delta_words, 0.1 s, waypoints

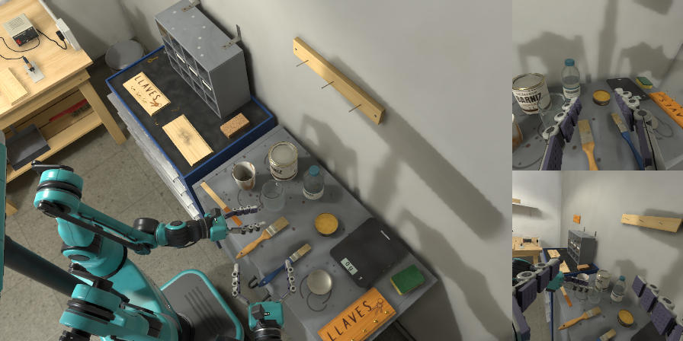R -82 1089 325, -7 7 99, 100 5 7, 116. L -116 1292 536, 91 30 30, 38 -29 -88, 60. Camera 1509, -8 87 48, 100 9 0

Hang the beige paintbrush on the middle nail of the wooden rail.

R right 0 tipaway 0 L left 28 down 78 near 15 tipnear 1 ccw 6 tipleft 23 close 10
